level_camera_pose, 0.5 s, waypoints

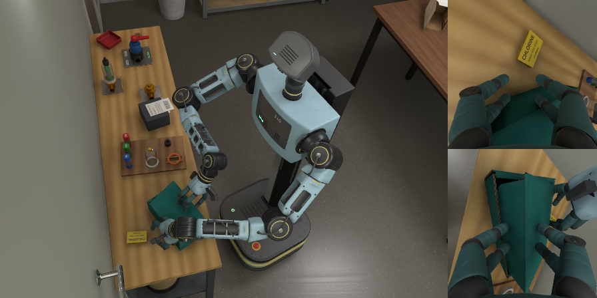R -70 1359 696, -43 84 -34, -66 -55 -52, 42, tips 18 -29 131, 19 30 131, -19 30 131, -19 -30 132. L -172 1409 594, -48 84 26, -43 -48 76, 41, tips 19 28 131, 19 -29 131, -19 -28 131, -19 28 131. Base. Camera 1470, 4 82 57, 100 -5 0
R482840424457584466434445448042t500500500i500500500m500500500r500500500 L457852399452584526457452576041t500500500i500500500m500500500r500500500 B500500500

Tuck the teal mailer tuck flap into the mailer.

R483841425458585467434447447041i500499500m500499500r500501500 L457852399452584525457452576041m500501501
